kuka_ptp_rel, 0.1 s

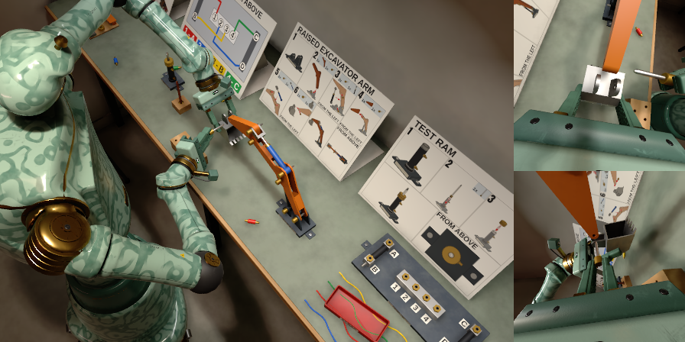R joints 60 17 -103 109 -23 -57 6, 407 135 165, 64 76 -13, 10 -25 -96, 13. L joints 100 54 -126 105 115 -30 153, 477 198 117, 22 -54 -81, -93 -37 -1, 56. Torso joints 377. Base. Camera 304 -711 1267, 16 52 -84, 96 -29 0

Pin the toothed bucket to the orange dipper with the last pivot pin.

R: PTP_REL {A1 0.00, A2 -0.05, A3 0.00, A4 -0.04, A5 0.04, A6 -0.01, A7 -0.02}
R: GRIP(0.0)
L: PTP_REL {A1 -0.87, A2 0.00, A3 1.05, A4 -0.58, A5 1.69, A6 -0.61, A7 -1.76}
L: GRIP(45.6)
